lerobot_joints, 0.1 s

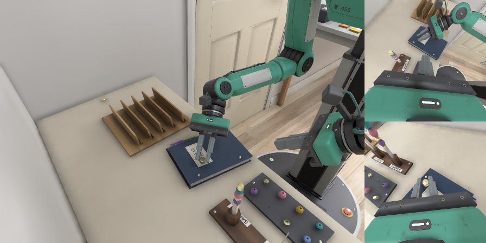R joints -11 -6 5 107 34 -55 130, 526 -162 67, 69 44 -58, 54 -84 0, 17. L joints 92 36 -128 120 34 -12 -138, 460 11 220, 14 -73 -67, -98 -18 0, 0. Torso joints 767. Base. Camera 851 152 617, -46 -58 -67, -77 64 -2
{"right_j1.pos": -11.1, "right_j2.pos": -6.2, "right_j3.pos": 5.5, "right_j4.pos": 107.3, "right_j5.pos": 34.2, "right_j6.pos": -55.2, "right_j7.pos": 129.6, "right_grip.pos": 16, "left_j1.pos": 91.6, "left_j2.pos": 35.9, "left_j3.pos": -128.0, "left_j4.pos": 119.5, "left_j5.pos": 34.0, "left_j6.pos": -12.1, "left_j7.pos": -137.6, "left_grip.pos": 0, "t1.pos": 767.3, "forward.pos": 0.0, "left.pos": 0.0, "turn_left.pos": 0.0}

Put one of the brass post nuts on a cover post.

{"right_j1.pos": -11.1, "right_j2.pos": -6.0, "right_j3.pos": 5.6, "right_j4.pos": 107.1, "right_j5.pos": 34.5, "right_j6.pos": -55.1, "right_j7.pos": 129.5, "right_grip.pos": 11, "left_j1.pos": 91.5, "left_j2.pos": 35.9, "left_j3.pos": -128.0, "left_j4.pos": 119.5, "left_j5.pos": 33.9, "left_j6.pos": -12.1, "left_j7.pos": -137.6, "left_grip.pos": 0, "t1.pos": 767.4, "forward.pos": 0.0, "left.pos": 0.1, "turn_left.pos": 0.0}
